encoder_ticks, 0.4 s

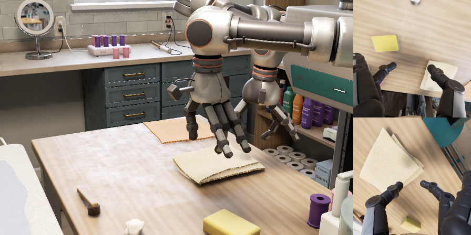R joints 108 1 -99 115 103 -81 -33, 414 74 109, 4 -9 -99, -80 59 -9, 37, tips 0 -29 144, 23 101 130, 0 25 146, -23 101 130. L joints 103 31 -98 71 -79 93 -43, 629 188 168, 0 1 -100, 12 -99 -1, 68, tips 0 44 145, 23 -100 131, 0 -43 147, -23 -100 131. Torso joints 654. Base. Camera 1076 928 506, -43 -84 -32, -89 45 1
3273,2063,918,3354,3215,1131,1670,37,0,-29,144,23,101,130,0,25,146,-23,101,130,3218,2398,933,2860,1144,3102,1559,68,0,44,145,23,-100,131,0,-43,147,-23,-100,131,654,0,0,2048

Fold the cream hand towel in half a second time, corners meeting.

3279,2024,872,3348,3216,1135,1986,29,0,-26,145,23,103,128,0,24,146,-23,102,130,3218,2398,933,2860,1144,3102,1559,68,0,44,145,23,-103,128,0,-43,147,-23,-103,128,654,0,0,2048
